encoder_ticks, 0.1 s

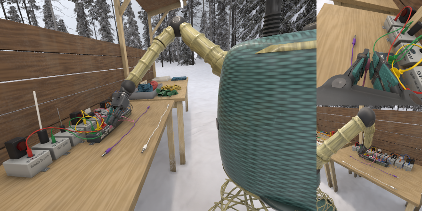R joints 140 29 20 114 33 -26 71, 718 -78 97, 18 73 -66, 97 -25 -2, 12. Torso joints 494. Base. Camera 252 590 368, 28 -92 -26, -96 -26 -9
3641,2375,2277,3343,2423,1758,2853,12,494,0,0,2048

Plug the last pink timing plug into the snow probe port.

3701,2274,2242,3292,2318,1664,3005,0,495,0,0,2048
